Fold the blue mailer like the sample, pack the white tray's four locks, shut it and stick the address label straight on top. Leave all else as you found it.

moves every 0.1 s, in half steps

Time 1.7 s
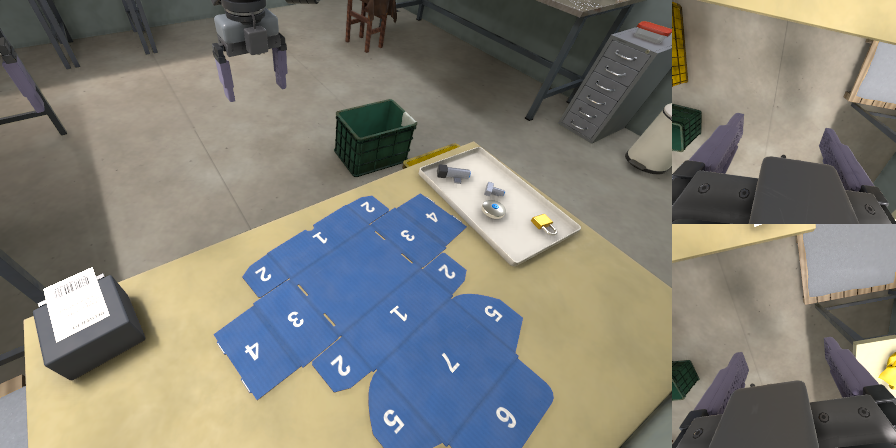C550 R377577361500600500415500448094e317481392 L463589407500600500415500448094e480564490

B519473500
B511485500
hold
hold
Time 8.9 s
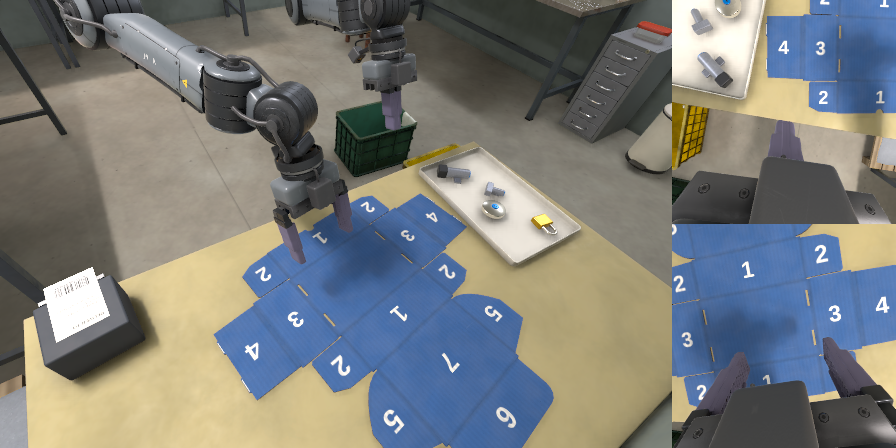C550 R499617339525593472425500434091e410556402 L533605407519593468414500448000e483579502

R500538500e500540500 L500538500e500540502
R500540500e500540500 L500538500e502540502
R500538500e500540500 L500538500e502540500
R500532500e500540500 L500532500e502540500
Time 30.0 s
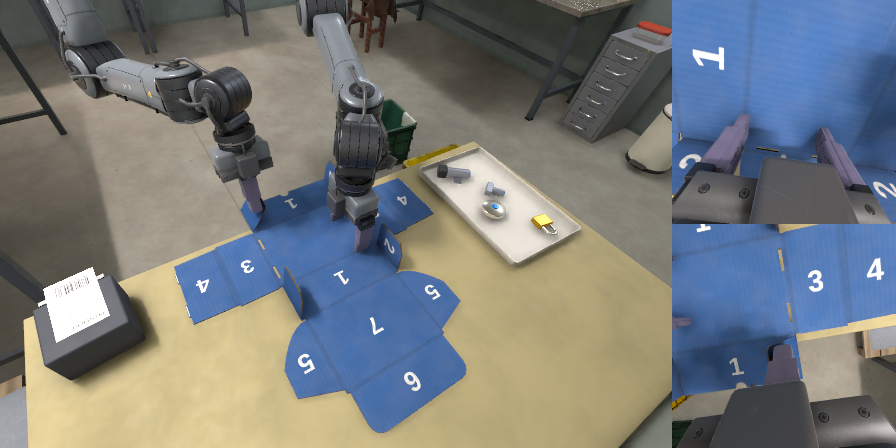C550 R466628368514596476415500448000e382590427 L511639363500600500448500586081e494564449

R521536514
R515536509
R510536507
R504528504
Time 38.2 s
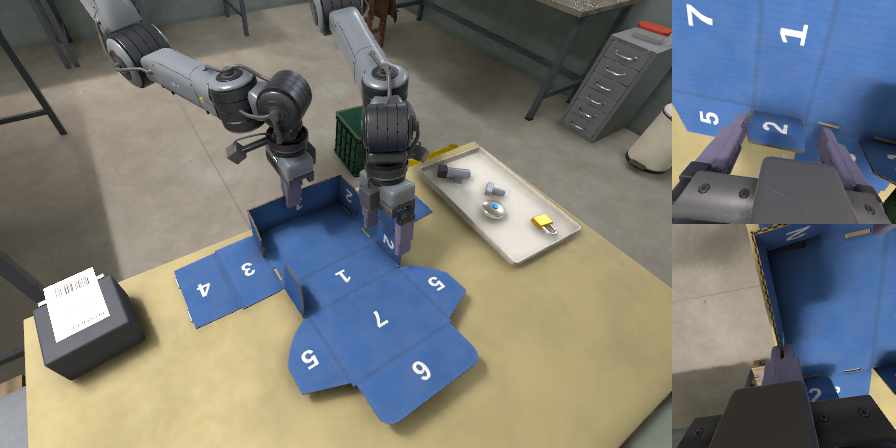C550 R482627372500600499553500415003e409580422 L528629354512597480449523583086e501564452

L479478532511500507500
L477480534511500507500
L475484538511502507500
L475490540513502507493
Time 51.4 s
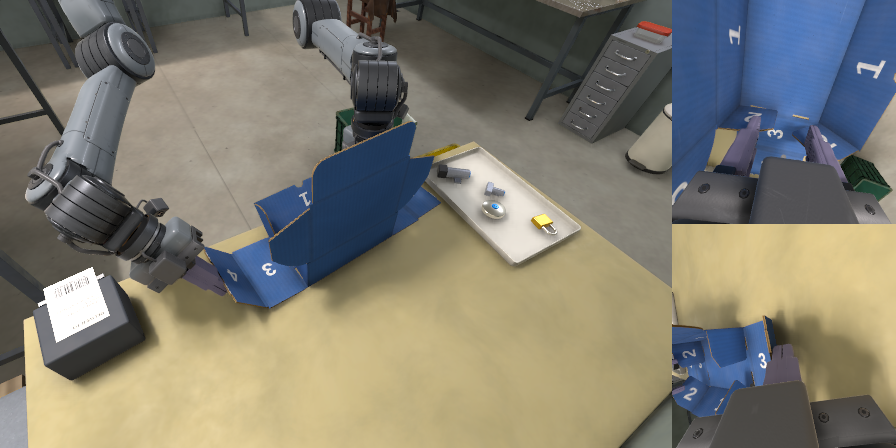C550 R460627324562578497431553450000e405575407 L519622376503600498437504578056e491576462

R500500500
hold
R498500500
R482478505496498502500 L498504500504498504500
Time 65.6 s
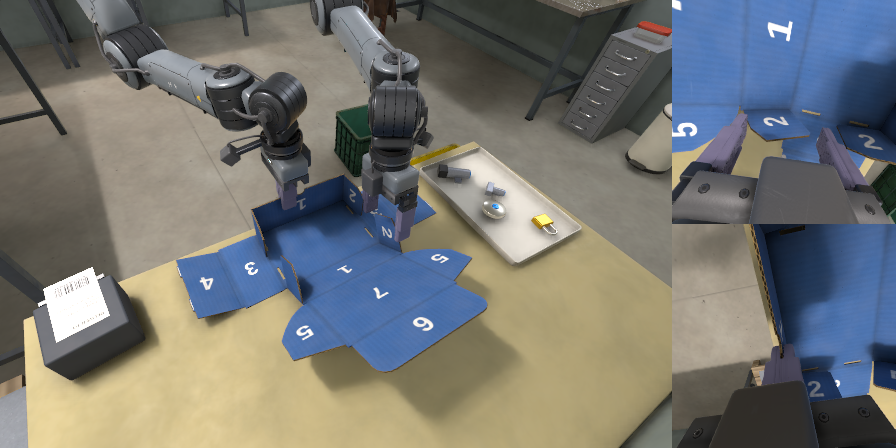C550 R480626370500600499552499415002e407581422 L527624358508599486449516584086e501564452

L495506518502500502500
L488502521506500502500
L484498527508500505500
R498506502 L479498532510500505493
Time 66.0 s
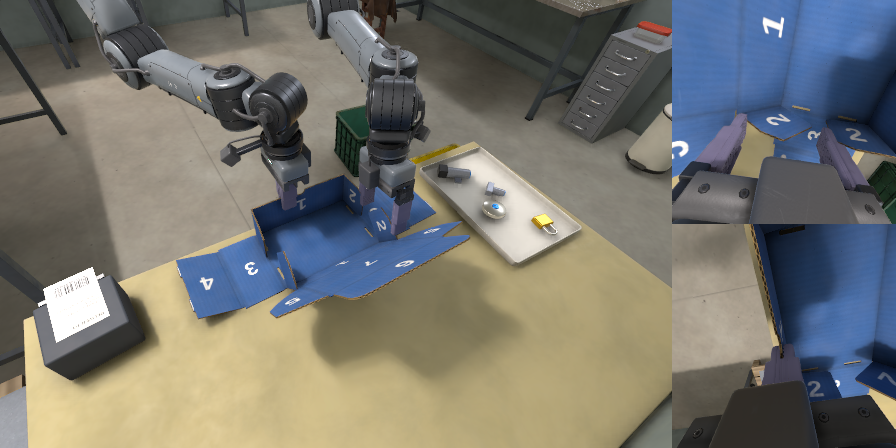C550 R480626370500600499552499415002e407581422 L526623362506599489448513585087e500567455

L479500534510500505500
L477502534511500507485
L475502534515500509500
L475506532515502509479
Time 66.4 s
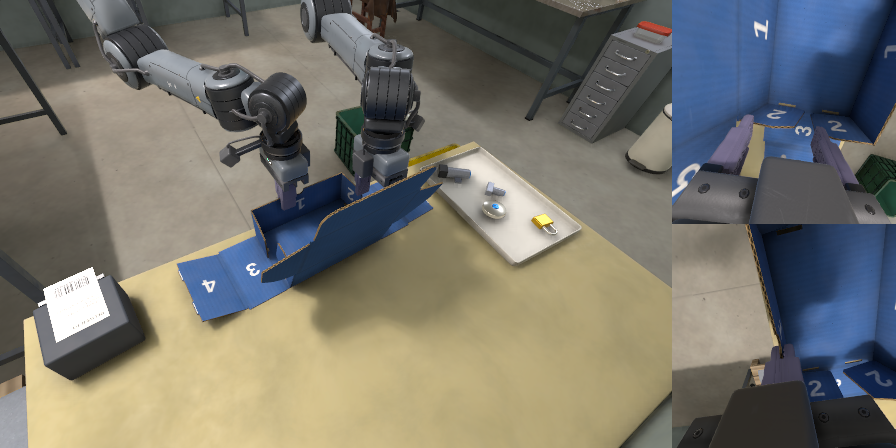C550 R480626370500600500554500416003e407581422 L522621368503600494448507585066e496570456

L480514529511502507500
L480518527511500507497
L482522525
L484524523508500505497
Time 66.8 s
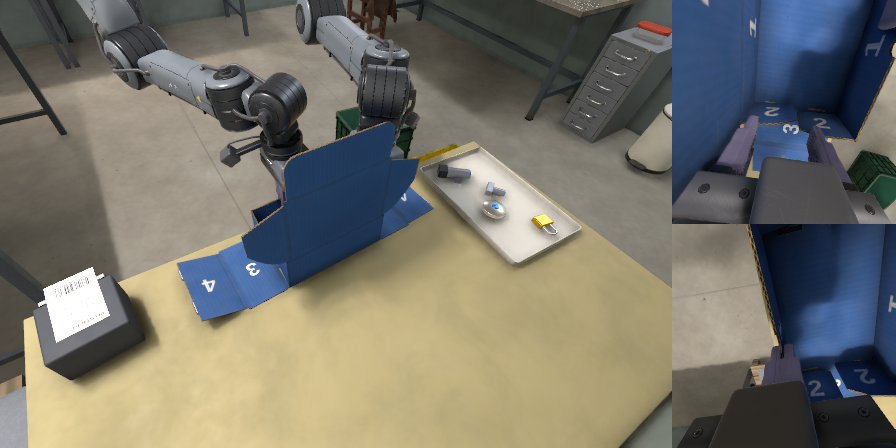C550 R480626370500600500554500416003e407581422 L520621371501600497447503585061e493572457

L484528523
L484532523
L484530521510502505500
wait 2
L486526521517498509500
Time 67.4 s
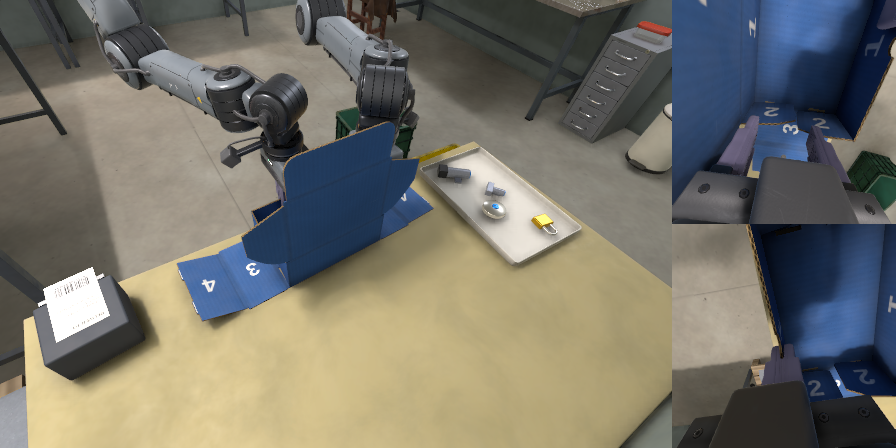C550 R480626370499600500554500416003e407581422 L520621371501600497447503585060e493573458

L486522519523494514512
L488522519519496512500
L488524519
hold
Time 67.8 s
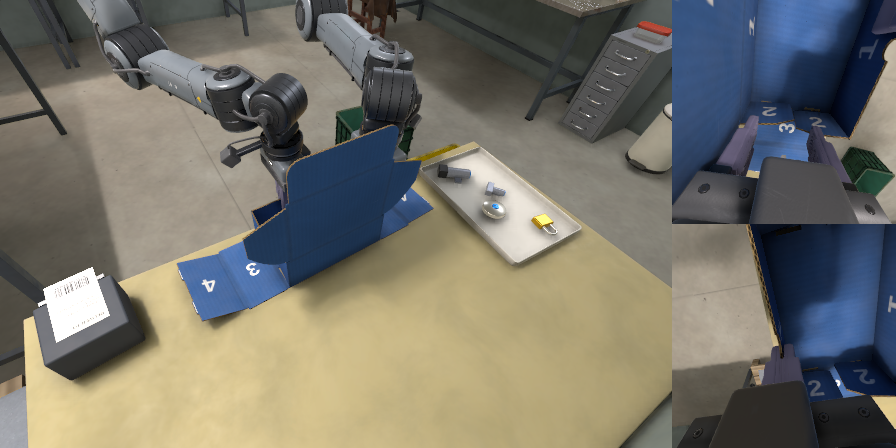C550 R480626370500600500554500416003e407581422 L519621372497600504445496584068e493569454

hold
hold
L495526512510500505507
hold
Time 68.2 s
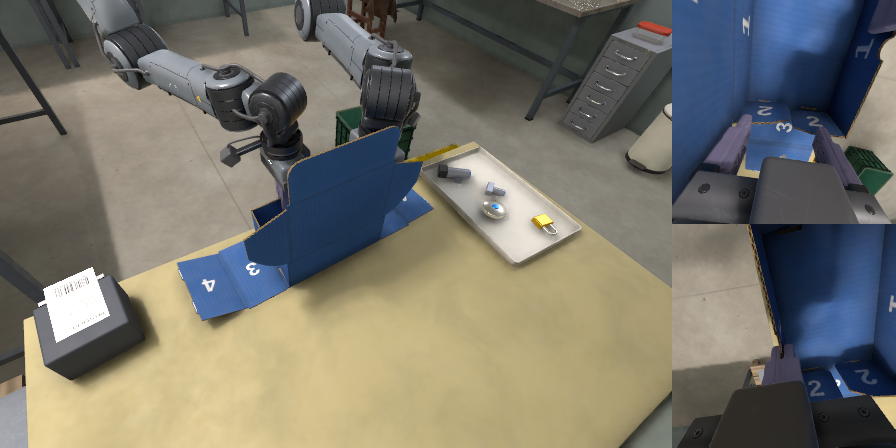C550 R480626370500600500554500416003e407581422 L519621372497600504445495584077e493569454

hold
L493528513508500505500
L493528513506500504500
L493530513502500502500
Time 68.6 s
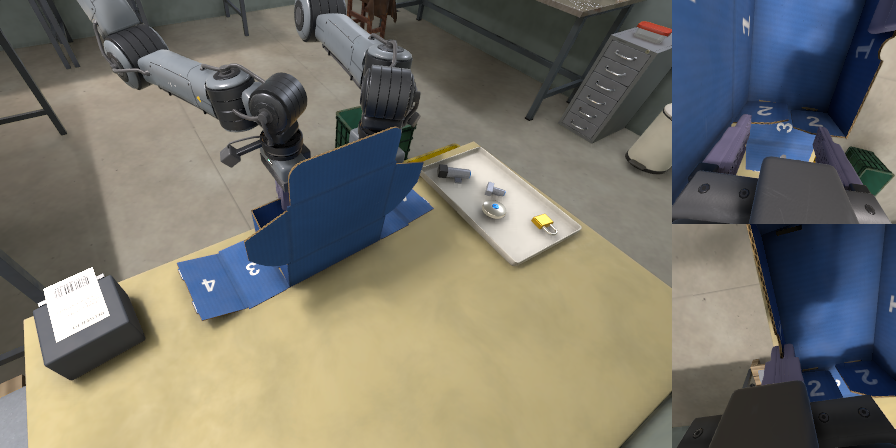C550 R480626370500600500554500416003e407581422 L519621372497600503445496584077e493570455

L493532513500500498500
L493532513502498500500
L493530513504498502500
L493530513506500502500
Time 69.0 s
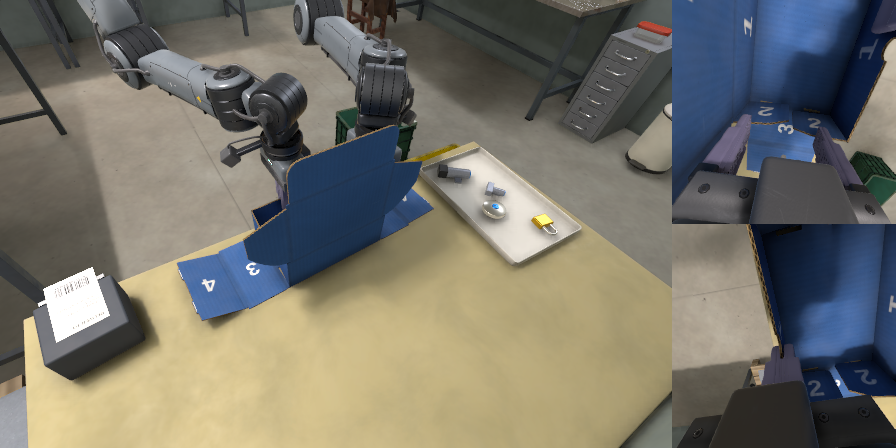C550 R480626370500600500554500416003e407581422 L519621372500600498445502583077e492573458

hold
hold
R498504502498504498513
R498498502498504498521
R498486502
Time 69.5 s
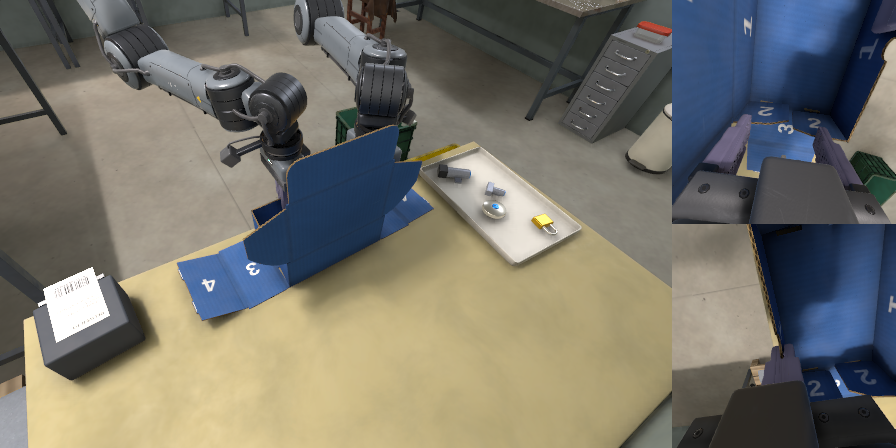C550 R480626370500600499554499416009e407581422 L519621372500600498445502584077e492573458

R496472500496506498513
R483458491485514487500
R470452478474524476495
R462468469482542475500
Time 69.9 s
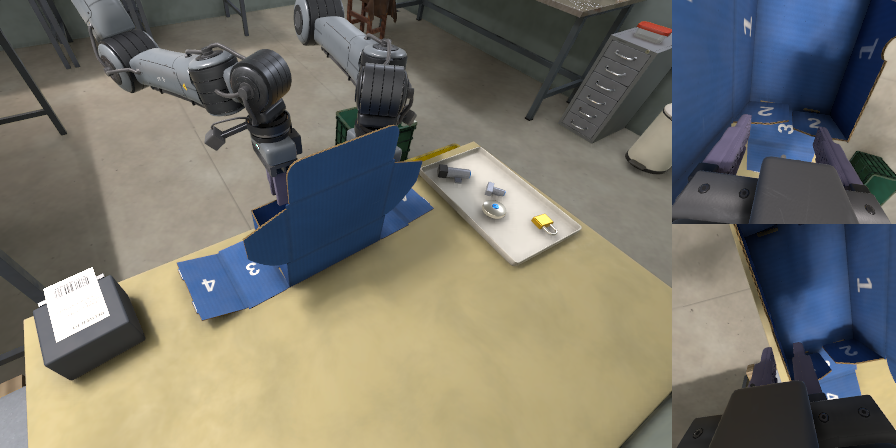C550 R477617367509599488544485411024e400584424 L519621372500600498445501584077e492573458

R463490461496560478490
R463500457502568478500
R465498457504568478496
R463500457506566478500
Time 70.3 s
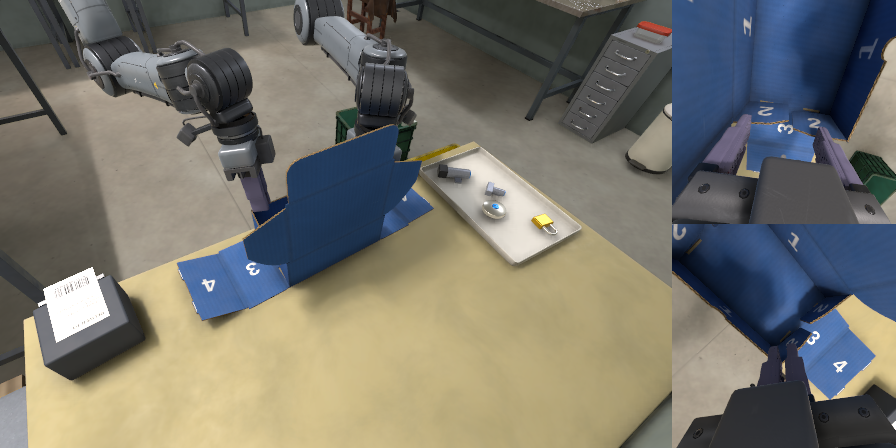C550 R470615357518596480494481402009e393587424 L518621372500600498445501584077e492573458

R463500457504566478500
R463500457504566478500
R461502455504566478491
R459506455506568478500
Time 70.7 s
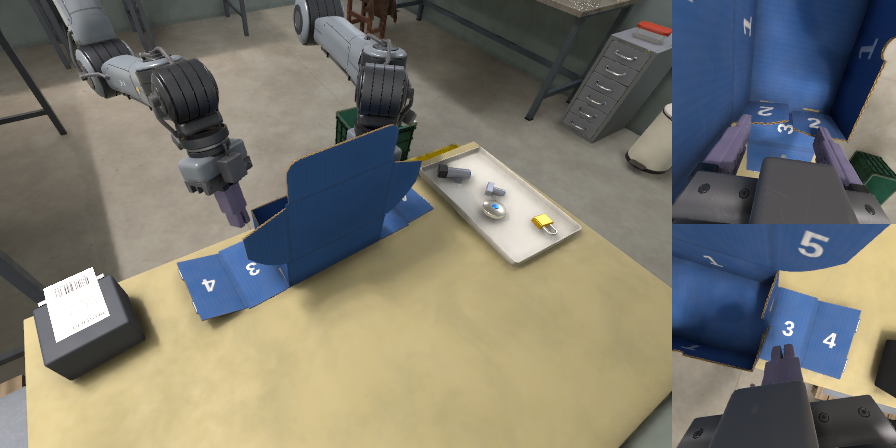C550 R463615348523594473449488415003e388588424 L518621372500600498445501584077e492573458

R458510453506564480500
R454516450507546485500
R452524450511526487500
R448536450515512489500
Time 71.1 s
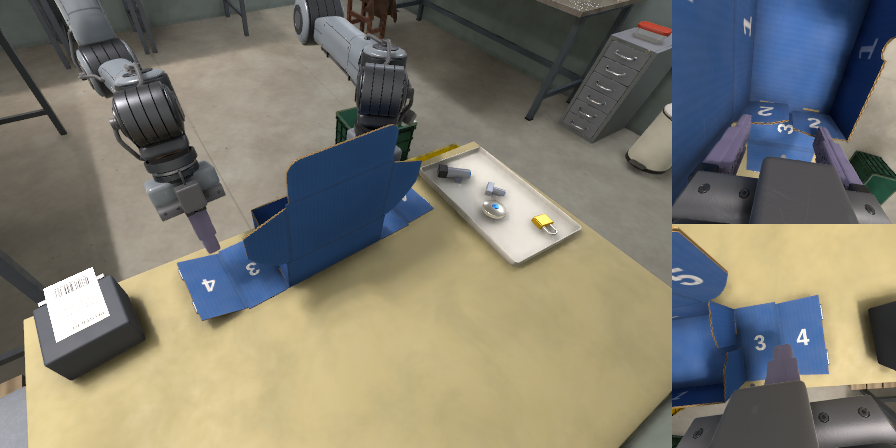C550 R453618334525592470418504444000e390588425 L518621372500600498445501584077e492573458

R444544447517502491500
R442548443517498493500
R448546448517498493500
R466530471510500497500
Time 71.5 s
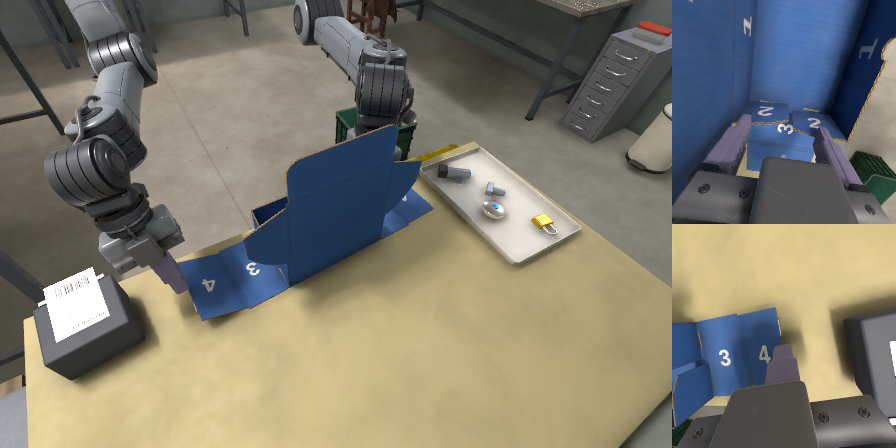C550 R441628321531594482418516445000e400583419 L518621372500600498445501584077e492573458

hold
R496504506
hold
R498502504500500500500
R498502504
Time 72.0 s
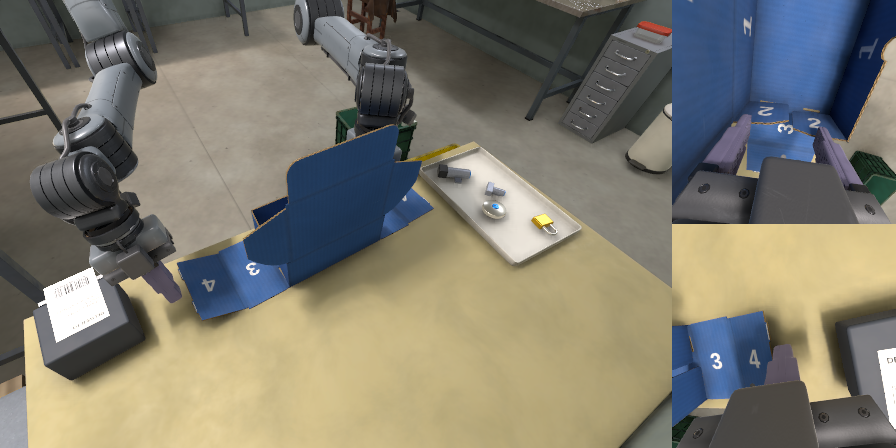C550 R440629320531594483418517446000e400582418 L519621372500600498445501584077e492573458

Re488504497
hold
Re483502491
Re481500486
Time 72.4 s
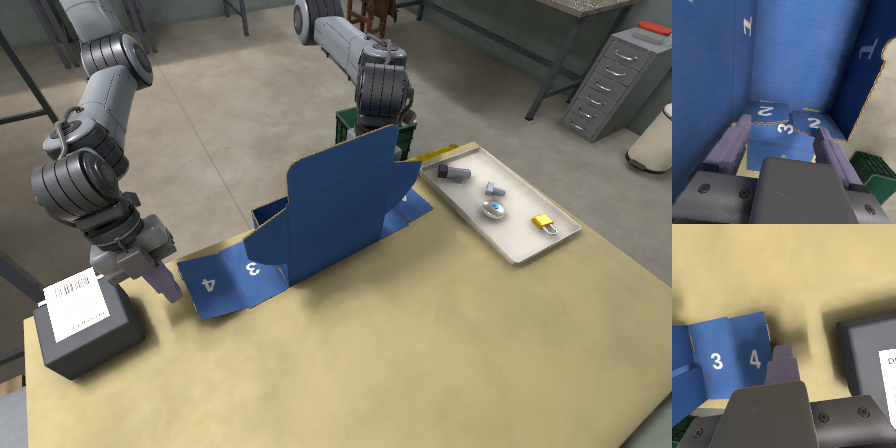C550 R440629320531594483418517446000e397583416 L519621372500600498445501584077e492573458

Re483500487
Re483500483
Re483498481
Re482496479
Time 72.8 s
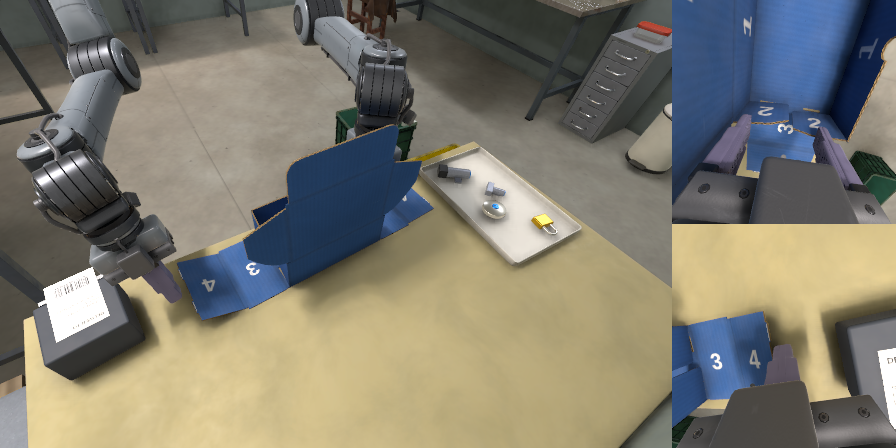C550 R440629320531594483418517446000e393583413 L519621372500600498445501584077e492573458

Re480494476
R496502504e478492472
Re476492470
R500506504e476492472
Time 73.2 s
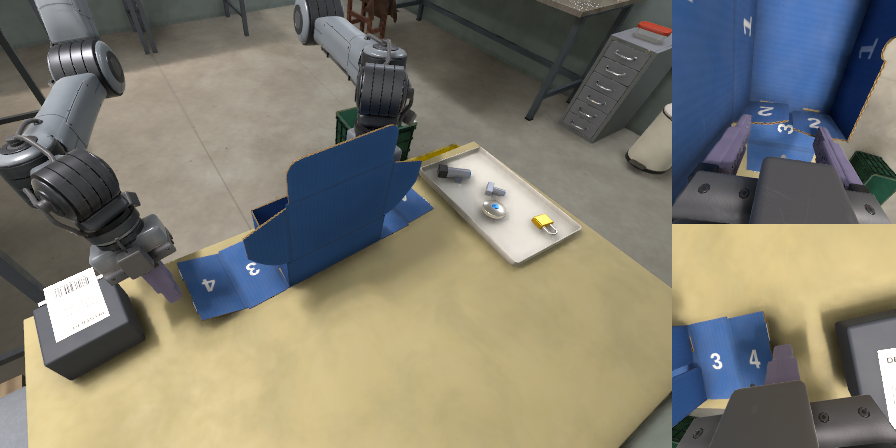C550 R440629320531594483418517446000e388581407 L519621372500600498445501584077e492573458

R502522506504500496500e481494482
R505534510507500492500
R507534511505500492500
R507526511505500492500
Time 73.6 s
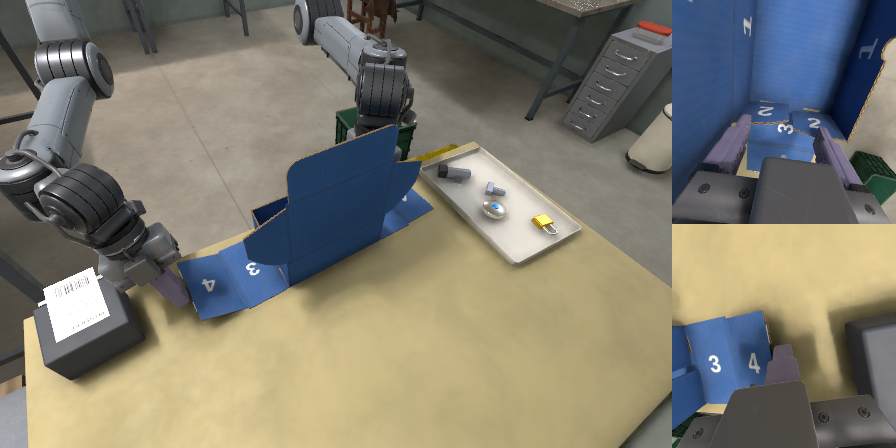C550 R441635321535593486419522446000e385581405 L519621372500600498445501584077e492573458

R505514510503500490500
R507502511503500488500
R507490513505502484500
R511482515508502481500
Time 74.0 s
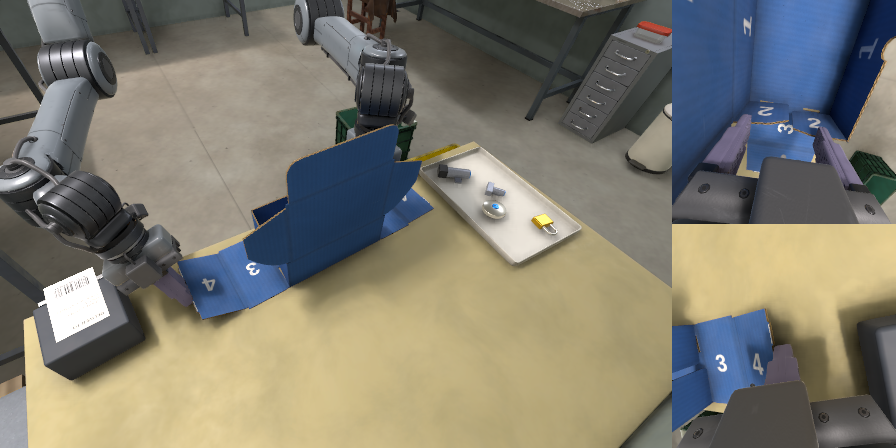C550 R443635322543589488421531448000e387581406 L519621372500600498445501584077e492573458

R515478517510502477500
R519476518510502475500
R521476518508502477500
R521478520507502483500
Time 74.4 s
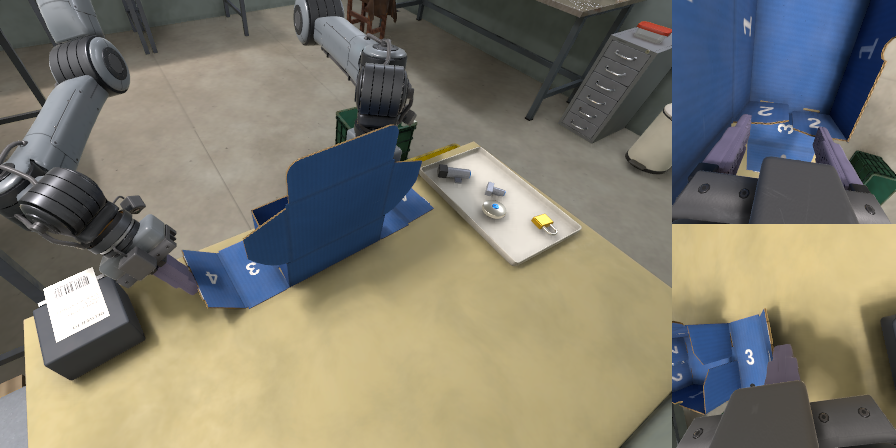C550 R447629325559581493427548451000e392580406 L519621372500600498445501584077e492573458

R519484519
R519492518502500498500
R517500517
R515510517
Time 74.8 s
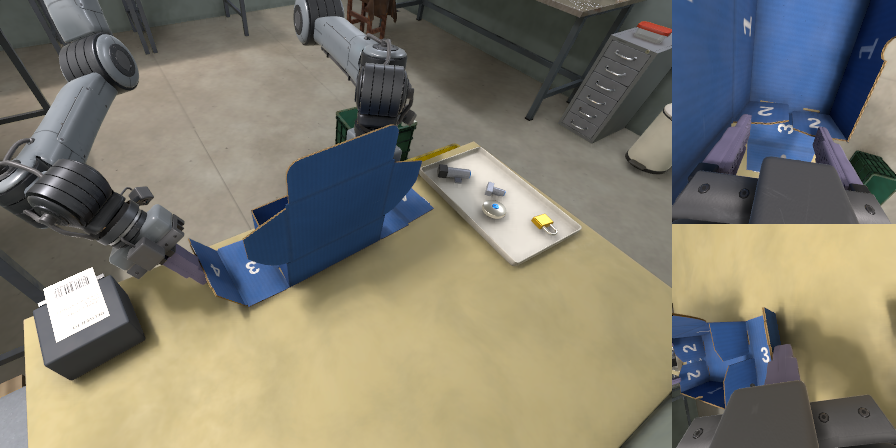C550 R452626328561579494429552453000e396579408 L519621372500600498445501584077e492573458

R517524517502500498500
R515526517500500500500
R513502515496500506500
R515478517491500513500
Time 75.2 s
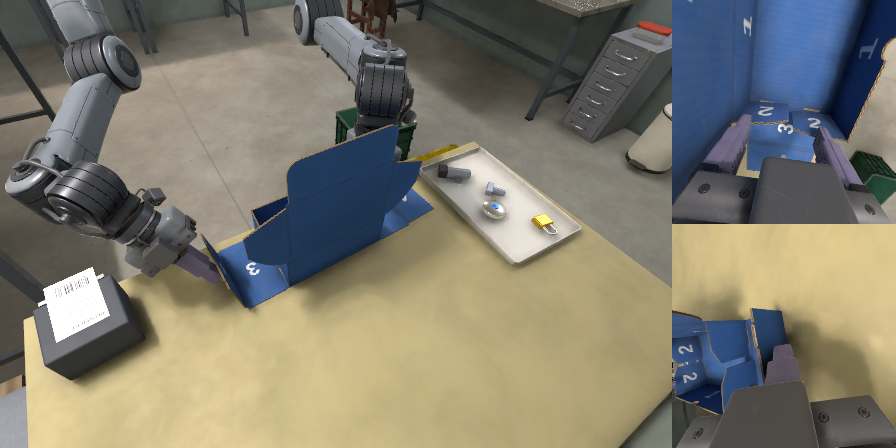C550 R455628330560580493428550452000e396581411 L519621372500600498445501584077e492573458

R521464520486500521500
R521466520486500521500
R513482513493500513500
R504496506498500504500
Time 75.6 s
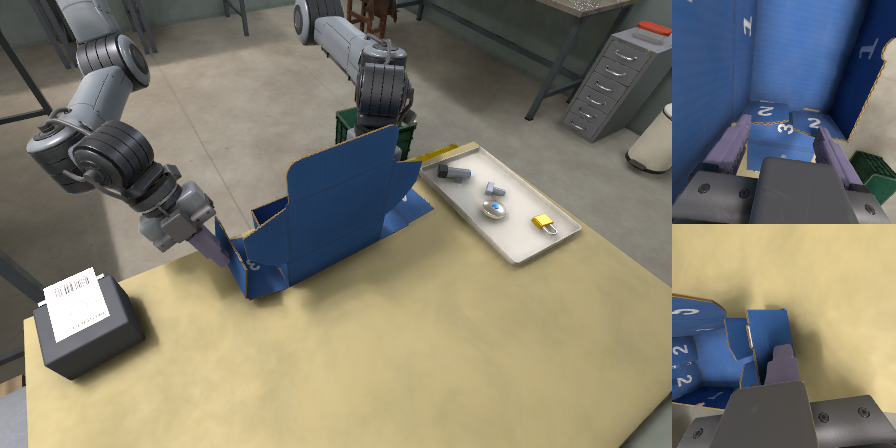C550 R459621333549586486422536449000e397582415 L519621372500600498445501584077e492573458

hold
hold
R513484513493500511500
R528466522484500525500
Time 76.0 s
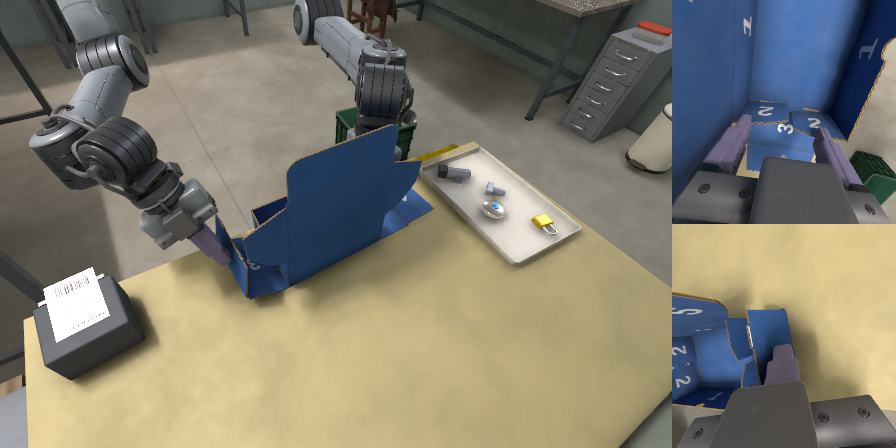C550 R460620333546587484421532448000e397583416 L518621372500600499445501584078e492573458

R544462530482500529500
R552468530482500527519
R552476526482500525500
R545486520484500523538
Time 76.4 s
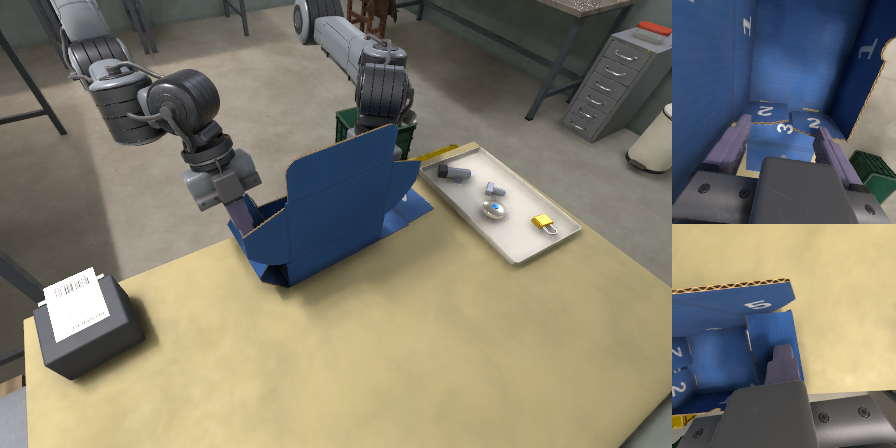C550 R471612339527592471417507445000e394582411 L518621372500600499445501584077e492573458

R541498515491500513500
R541508513498500504540
R537518511500500500540
R532522506500500498540
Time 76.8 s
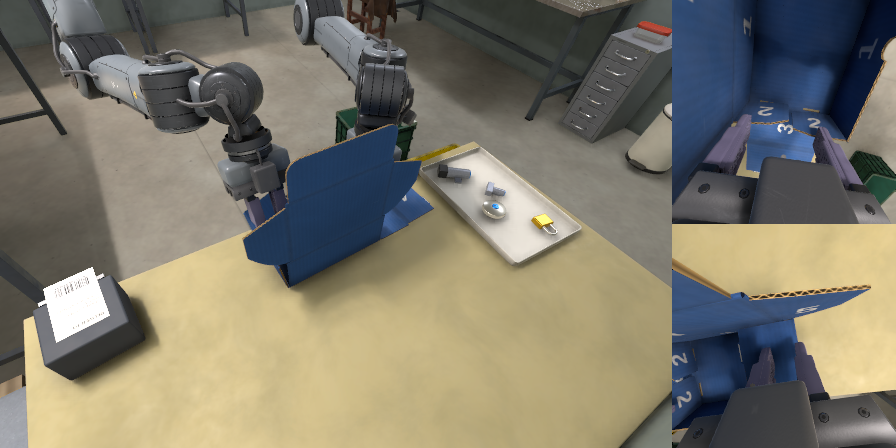C550 R479612341521592467417499445027e396578405 L518621372500600499445501584077e492573458

R518522501496500496540
R508520499494500496529
hold
hold
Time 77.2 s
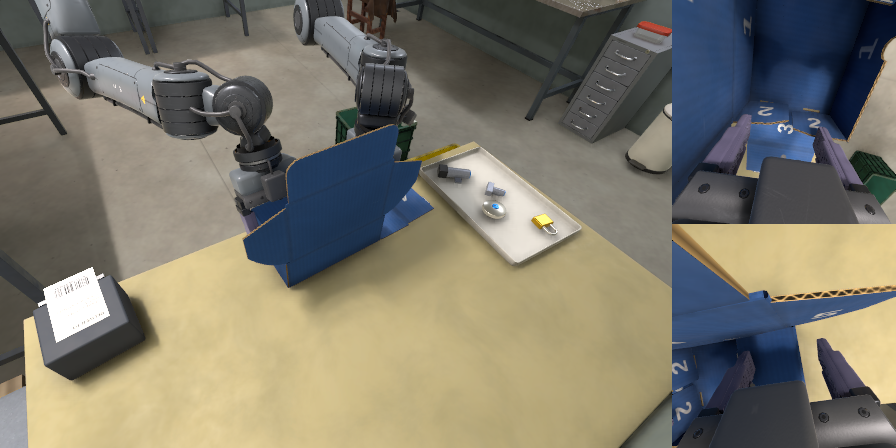C550 R483616341523591465416500445078e394577403 L519621372500600499445501584077e492573458

hold
R502510502496498498500
R504518498492498495500
R502526496492500495500
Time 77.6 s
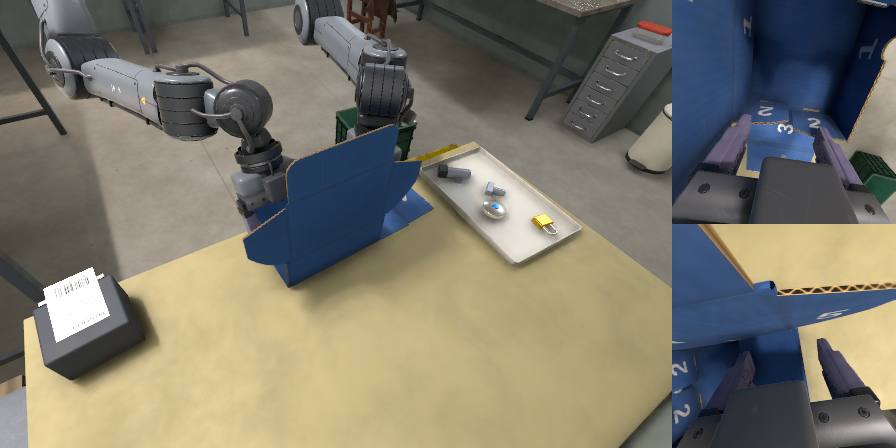C550 R484618340525589463417500444078e392577402 L519621372500600499445501584077e492573458

R502530498492500495487
R504530498492500493500
R504530498492500493473
R502528498494500496500
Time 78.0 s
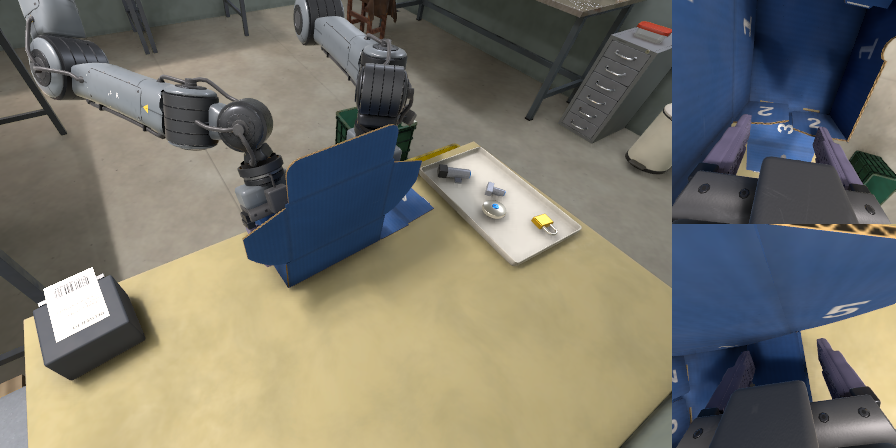C550 R485624339529586458417500444078e388576399 L519621372500600499445501584077e492573458

R500526500496500498461
R494524500
R490524499498500500490
R496528506500500500490
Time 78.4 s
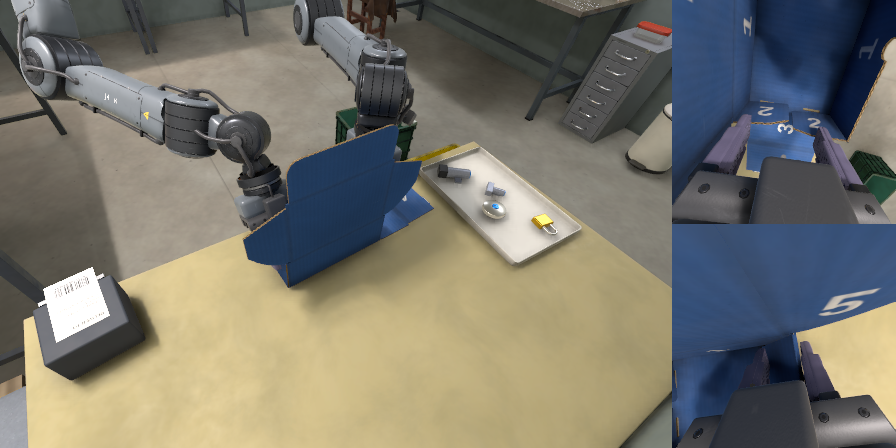C550 R484628337530585456417500444040e386576398 L519621372500600499445501584077e492573458

R492526503502500500484
R490524501
R488524499500500502473
R488522499
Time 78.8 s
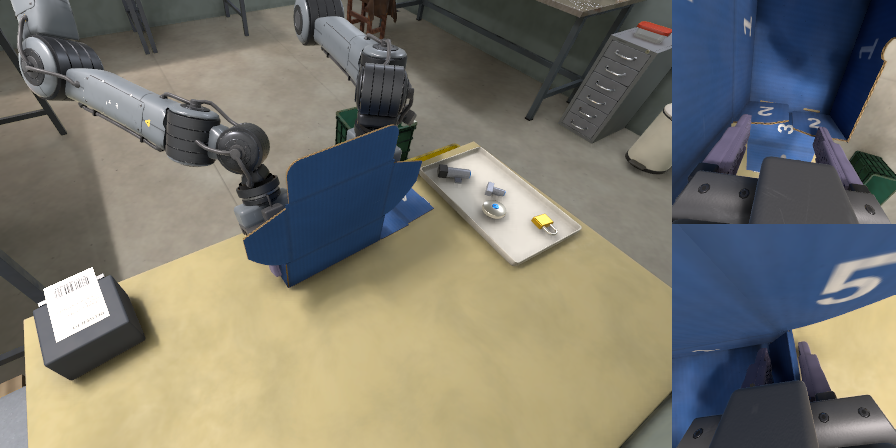C550 R483633337530585456417500444031e385576398 L519621372500600498445501584077e492573458

R486520499500500500470e492496493
R492522503
R496520506
R498522506
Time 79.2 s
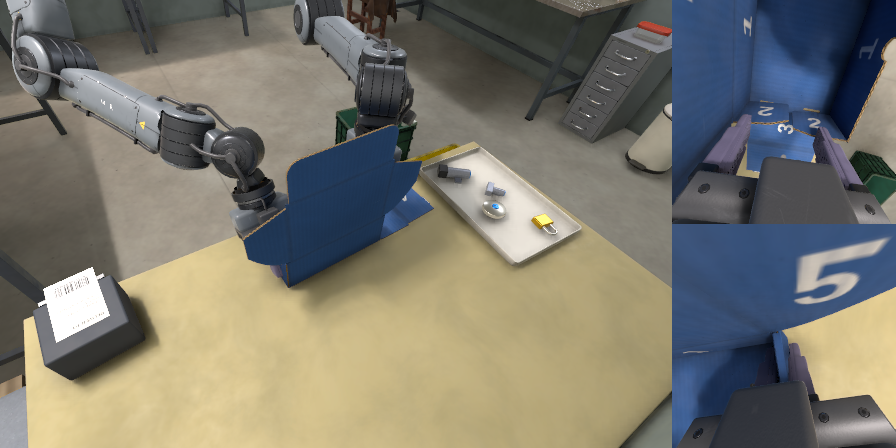C550 R482633336531584456417501444014e384576397 L519621372500600498445501584077e492573458

hold
hold
R497522508500500502507
hold
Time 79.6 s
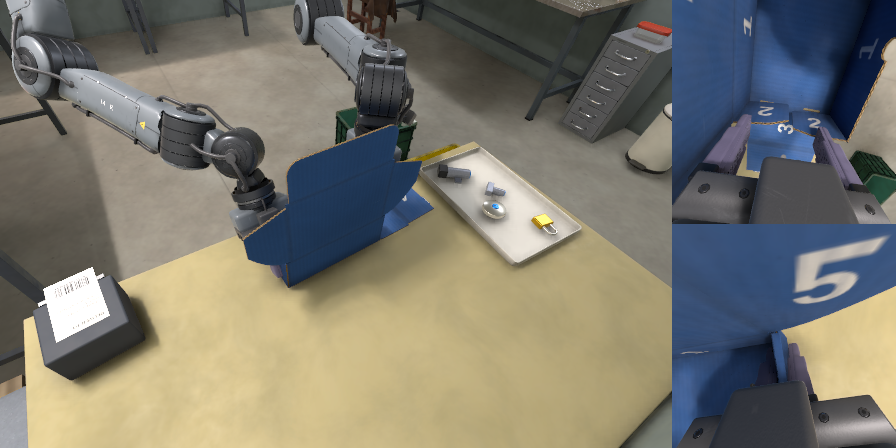C550 R482633336530584456417500444013e384576397 L519621372500600499445501584077e492573458

R499522508
R497526508
R499526508
R499530508
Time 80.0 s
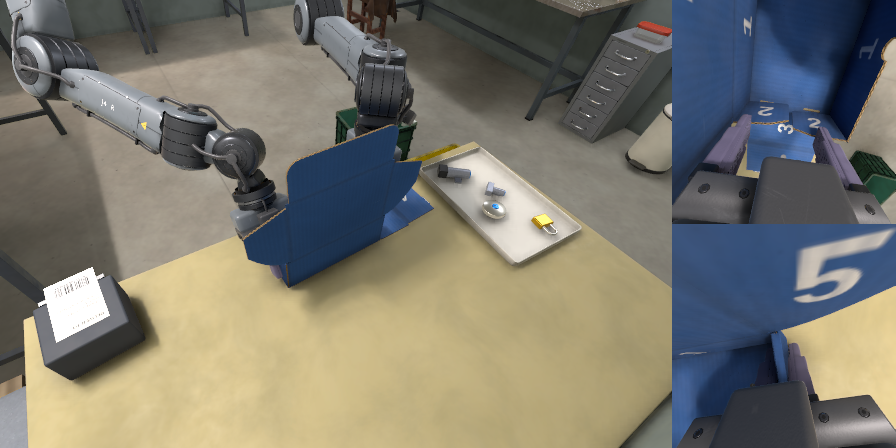C550 R482634336530584455417500445014e384576397 L519621372500600499445501584077e492573458

R499534508
R497538508
R497542508
hold
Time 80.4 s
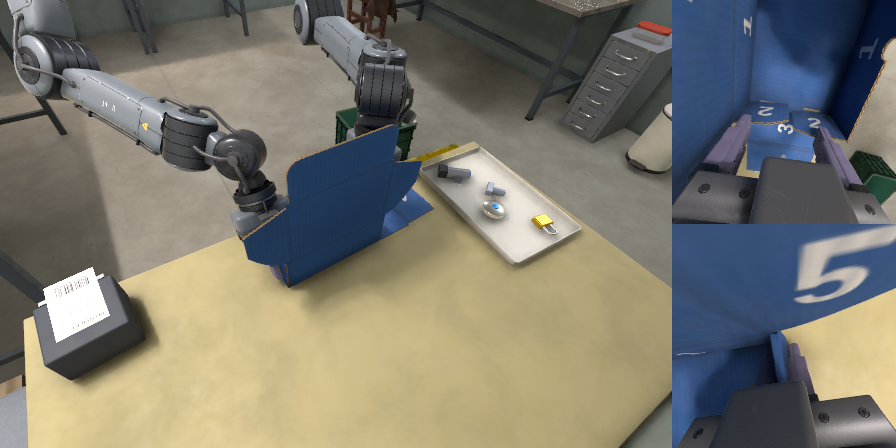C550 R481635336529585456417500445014e385576397 L519621372500600499445501584077e492573458

R499540508
hold
hold
R499540510
R499542510
hold
R499544510
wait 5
R499546510
hold
R499548510
hold
hold
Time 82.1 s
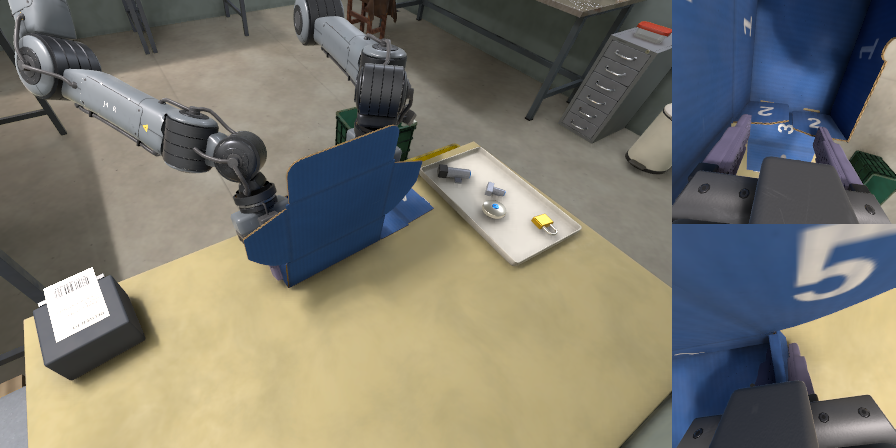C550 R482635336529585457417500445013e385576397 L519621372500600499445501583077e492573458

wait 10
R499536508
R497526508498498500510
R499518508498498498504
R499510508
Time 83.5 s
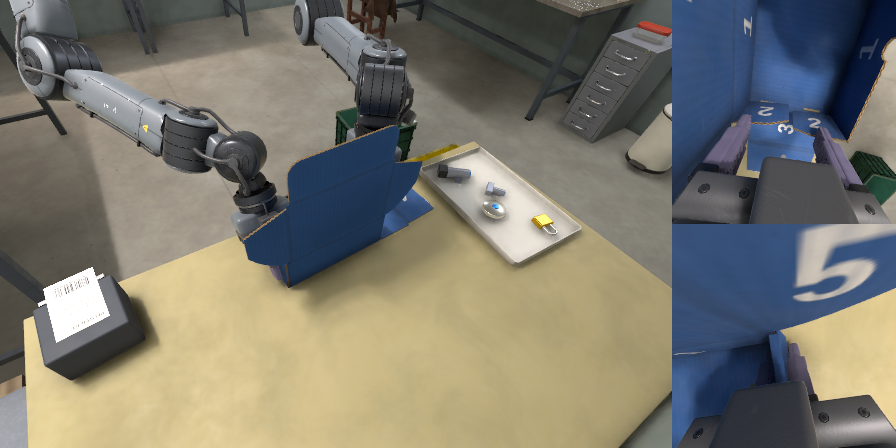C550 R481635336529586457417500445014e385576397 L519621372500600498445502583077e492573458

R499506508
R499502508
hold
hold
